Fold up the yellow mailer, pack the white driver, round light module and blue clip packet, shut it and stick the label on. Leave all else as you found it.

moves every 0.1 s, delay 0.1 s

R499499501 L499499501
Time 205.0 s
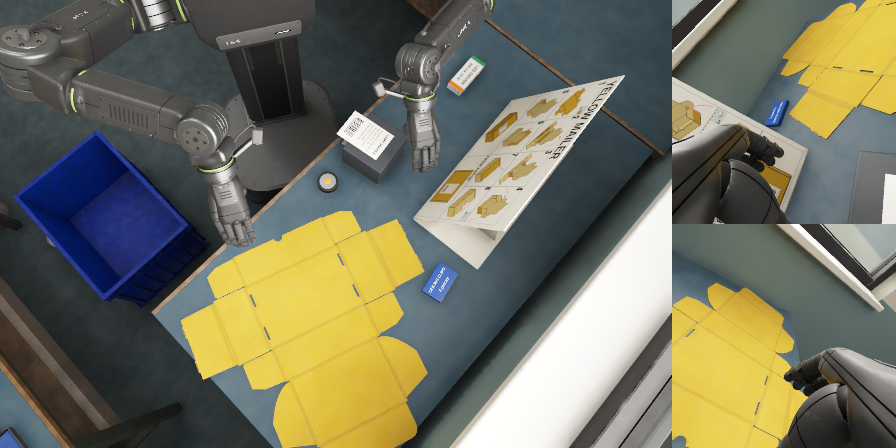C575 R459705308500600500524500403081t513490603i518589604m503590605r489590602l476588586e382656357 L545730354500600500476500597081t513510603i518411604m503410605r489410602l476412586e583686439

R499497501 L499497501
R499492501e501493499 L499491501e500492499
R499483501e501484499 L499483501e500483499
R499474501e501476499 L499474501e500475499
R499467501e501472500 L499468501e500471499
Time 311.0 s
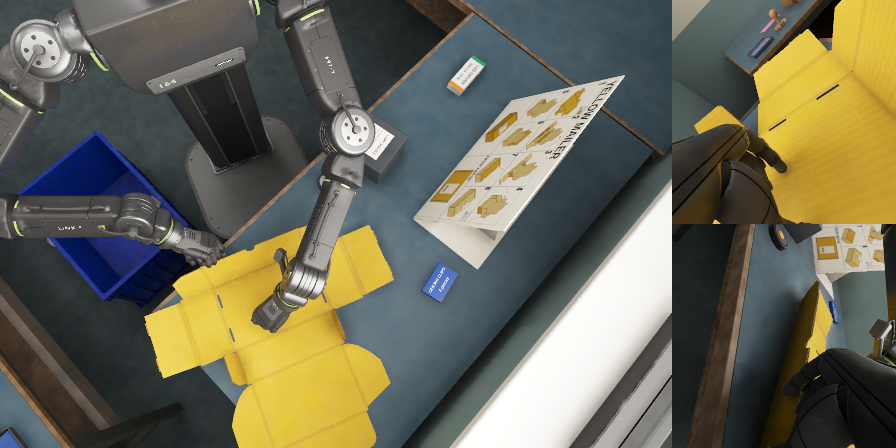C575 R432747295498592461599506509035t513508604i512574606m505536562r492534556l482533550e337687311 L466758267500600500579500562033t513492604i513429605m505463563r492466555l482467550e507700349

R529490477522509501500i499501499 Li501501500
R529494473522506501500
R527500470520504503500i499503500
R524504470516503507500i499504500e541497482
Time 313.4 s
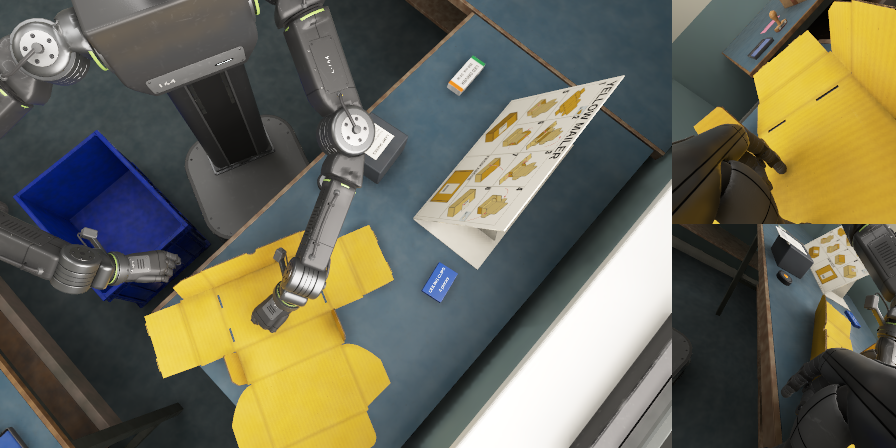C575 R404746291498600502597501524034t513508604i513571606m505536562r492534556l482533550e325678318 L466758267500600499579501562033t513492604i513429605m505463563r492466555l482467550e507700349

hold
R497499499 Lt500499501
hold
hold
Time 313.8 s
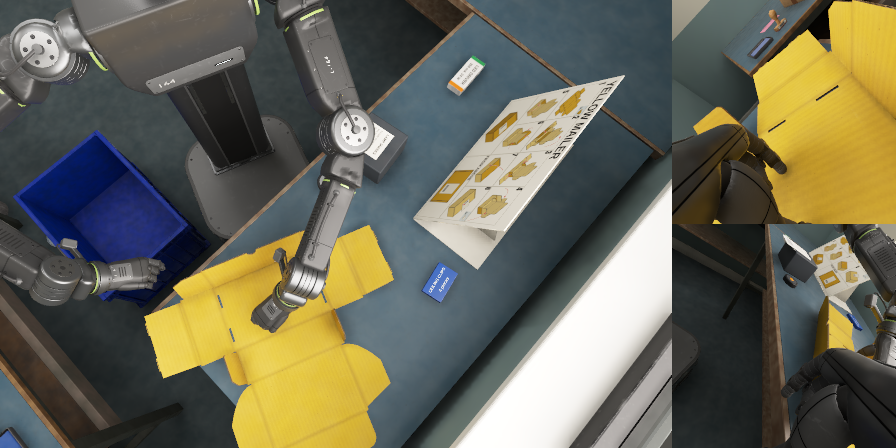C575 R399746288499600503596500527034t513508604i513571606m505536562r492534556l482533550e323677321 L466758267500600500579500562033t513492605i513430605m505463563r492466555l482467550e507700349

hold
hold
Rt513506501i500508499m500500505r500500501
Rt536526495i503525494m499509526r500498512l500499503 Lt499500500
Rt546546481i506536487m498545542r497520539l497506524
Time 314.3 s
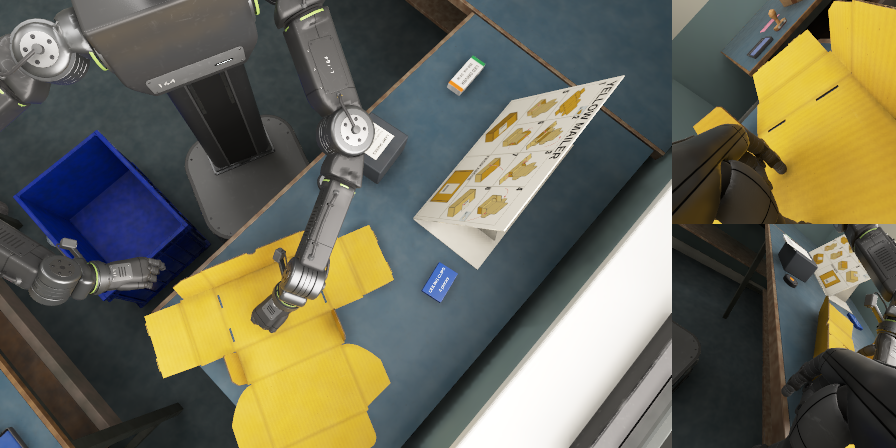C575 R399746288499600503596500527033t519510605i513575605m505536565r492534556l482533550e323677321 L466758267500600500579500562033t513492605i513430605m505463563r492466555l482467550e507700349

Rt532560466i507537480m498582525r493562540l489534537
Rt503558461i507525483m500583497r494588512l483565521
Rt488539473l485561501
Rt490517488m500511493r500526488l493533491 Lt499500499
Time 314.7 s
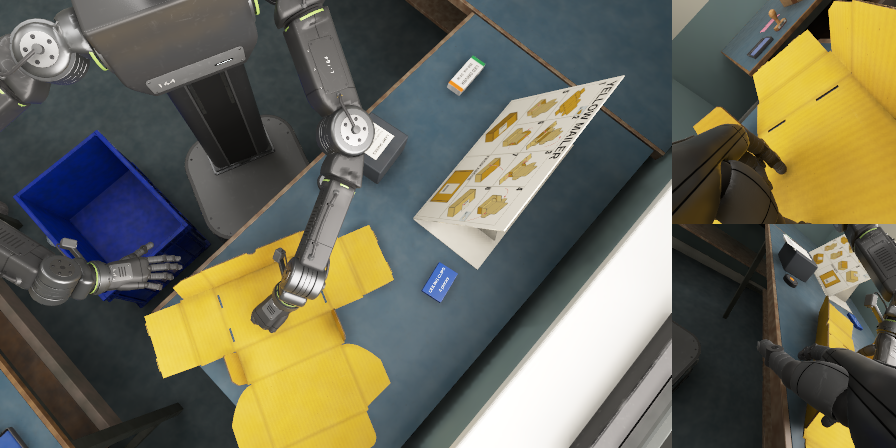C575 R399746288499600503596500527030t559575570i521616586m503619595r485603596l468577587e323677321 L466758267500600500579500562033t513492605i512430605m505463563r492466555l482467550e507700349

Rt493504500i501498502m500493505r500503497l498510493
Rt495494509i501489510m500454518r501476513l500496503
Rt489488513i502483513m501419495r504435506l507465510 L501504502500500500500t499500500
Rt482484513i502481513m501421461r506418474l515438492
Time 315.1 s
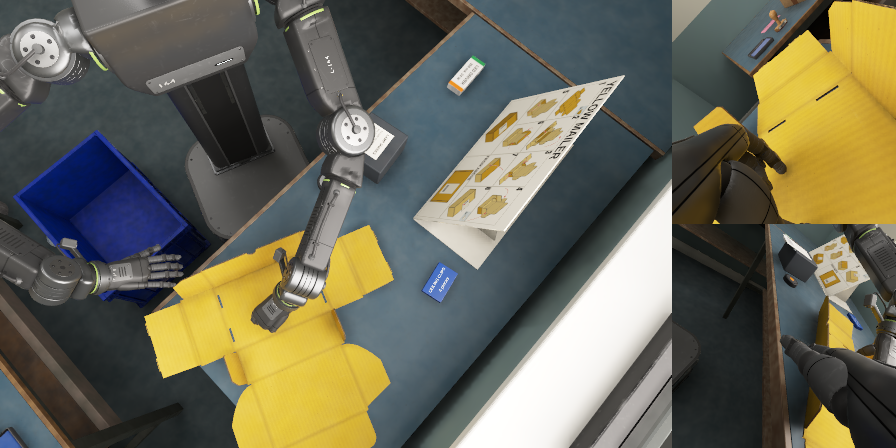C575 R399746288499600503596500527010t548582569i523612590m504598605r486604595l465594580e323677321 L466758267500600499579501562033t513492604i512430605m505463563r492466555l482467550e507700349

Rt481487508m499454448r505440453l515443466 Lt498500501
Rt487492503m499489464r502478456l514470461
Rt495498499i500494503l505495474 Li501500501
Rt499499499m500500496
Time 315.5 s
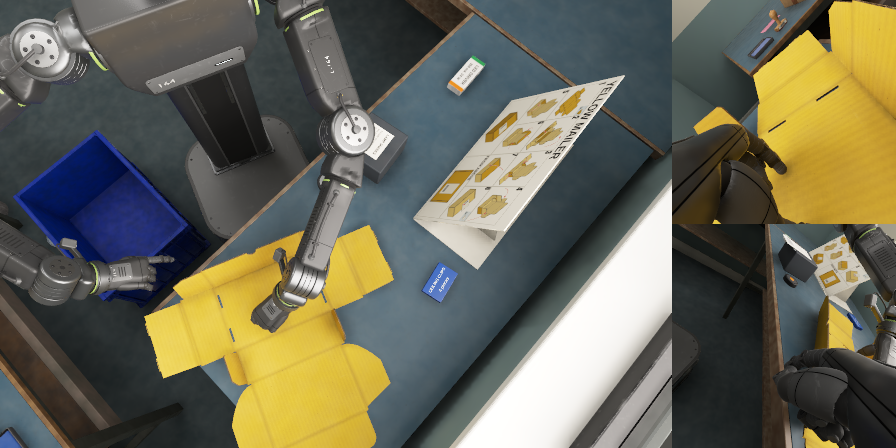C575 R398746288499600503596500527000t528568579i524596600m504534556r492531554l482531552e323677321 L466758267500600500579500562033t513492605i512430605m505463563r492466555l482467550e507700349

R502501498t500498500l499501497
R506505484r500500498l500500498e511503488 L501504502
R510509469500499501500e521509479 Lt498500499
R512509464
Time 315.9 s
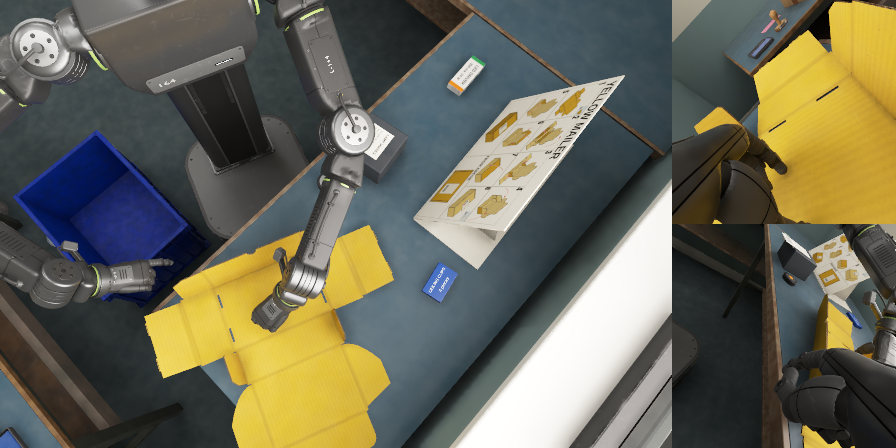C575 R399747286499600503596500527000t528566579i524592602m504534553r491531550l481531546e324677320 L466758267500600499579500562033t513492605i513430606m505463563r492466555l482467550e507700349

R512505467
R512501473 Li500499500
R514499476 Lt501500500i500499499
R518499477
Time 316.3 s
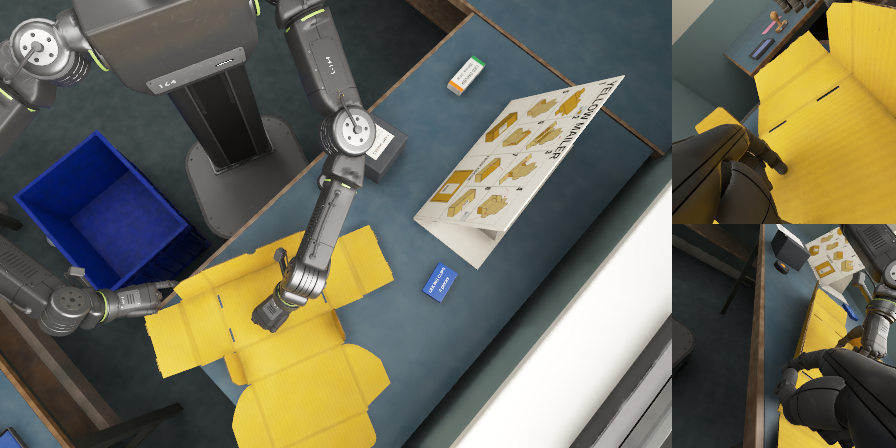C575 R403749274498600503596501528000t527566579i525592602m504534553r491531549l481531545e331680313 L466758267499600499579501562032t511492604i513430606m505463563r492466555l482467550e508700349

R523500478
R528500482 Lt502501501
R531500487i499501499
R534499493
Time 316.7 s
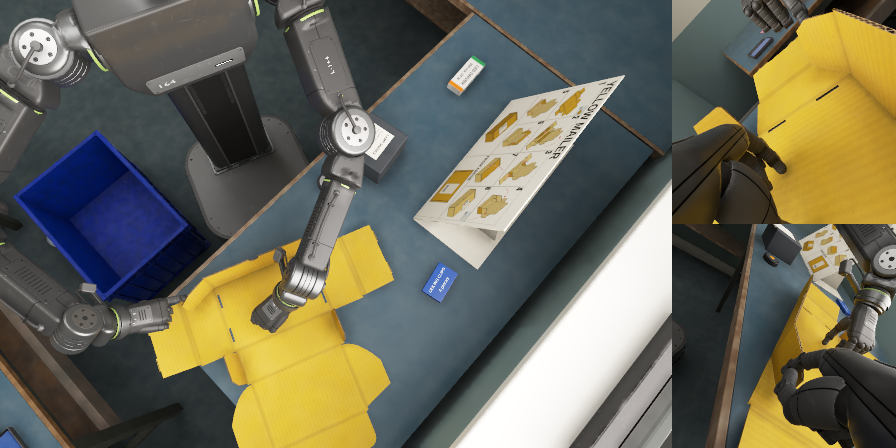C575 R410749267498600503596501528000t527566579i525591603m504534553r491531549l481531545e339683307 L466758267500600500579500562033t511492604i513430605m505463563r492466555l482467550e507700349

R535499499i499502499 Lt502501501
R536499506 Lt503501501
R533500512e517502492 Li500499501
R526500512e512499494 Lt503501500
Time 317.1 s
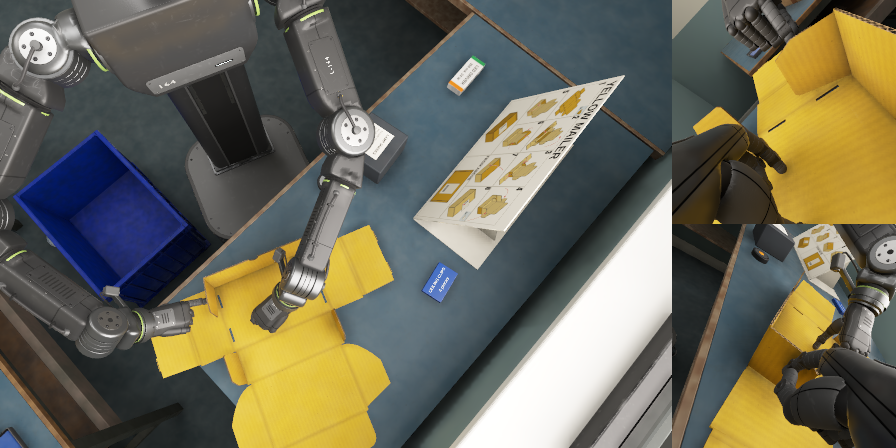C575 R422749266498600503596501528000t527566579i524591602m504534553r491531549l481531545e347685303 L466758267501600500579500561033t511491605i513429605m505463563r492466555l482467550e507700349

R519499506i500503499
R518496491498500499500 Lt503502500
R523494478497500498500 L501501502
R531493480498500497500 L503485502498501500500t504502500
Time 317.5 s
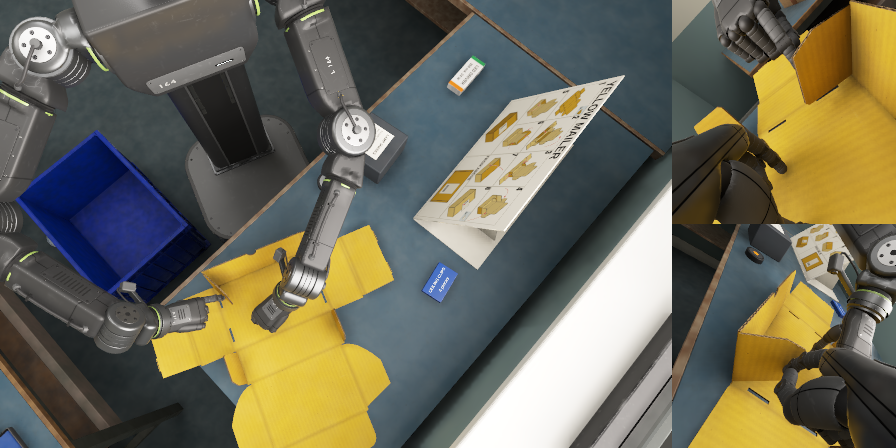C575 R429748267499600502596501528000t527566579i524592602m504534553r491531549l481531545e351685301 L466758267500600499579500561032t512491605i513429606m505463563r492466555l482467550e507700349

R535495490499500496500 L507467502496502499500e519485502
R527496500i501500500 L516453502494503499500t500500499
R515497503i501499501 L526452504494504499500t498499500i500501500
R505498503 L537459506494505499500
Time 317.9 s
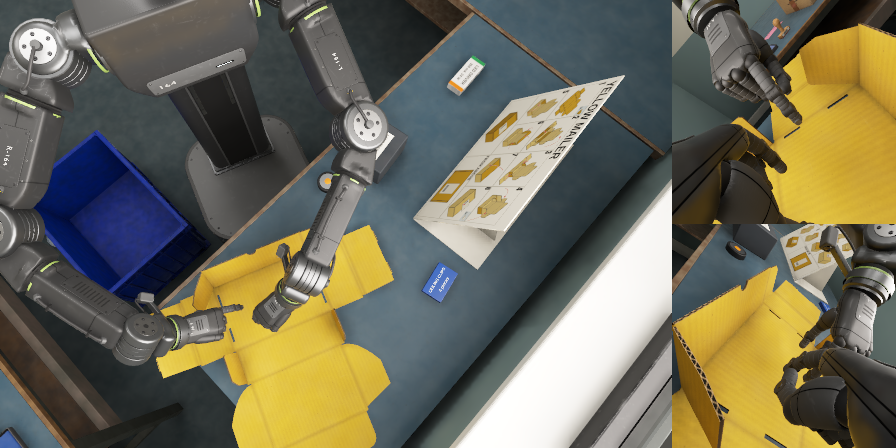C575 R439747262502600501596498528000t527566579i524594601m504534553r491531549l481531545e360686298 L469748267501600495580502560034t515493604i513429606m505463563r492466555l482467550e513697350

R501499502500501500500 L546466506494505499500
L551472506494504499500t499500500
L550475506494504499500
R500499501 L536483505
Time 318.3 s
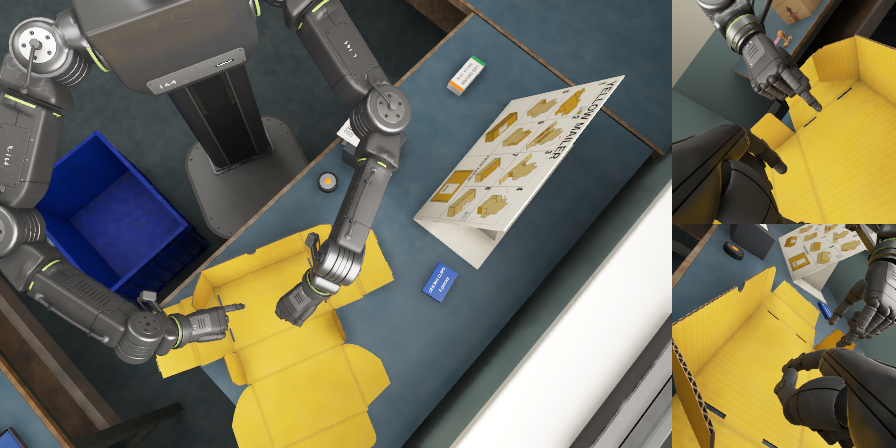C575 R440747263502600501596498527000t527566579i525593602m504534553r491531549l481531545e361686298 L484737268502599487583506555033t513492605i513430606m505463563r492466555l482467550e523692355

L519491503
hold
hold
hold
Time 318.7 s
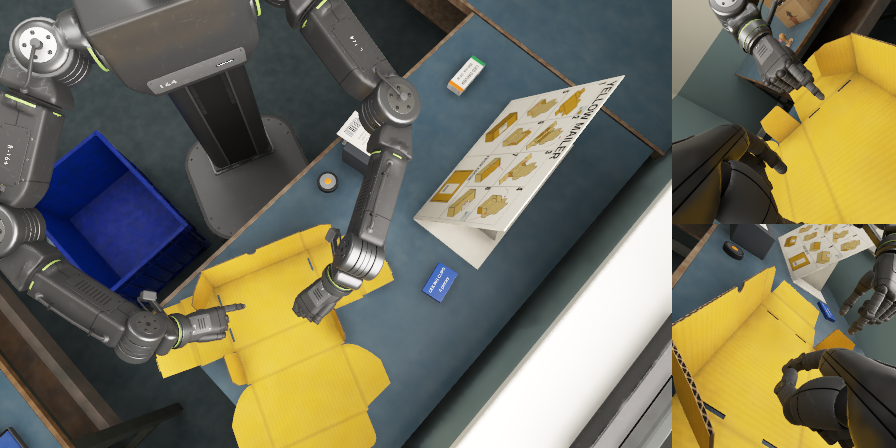C575 R440746263502600501596498527000t527566579i525593602m504534553r491531549l481531545e361686298 L491734269502599485585507553033t513492605i513430606m505463563r492466555l482467550e527691358

hold
L500499502499500500500
hold
hold
hold
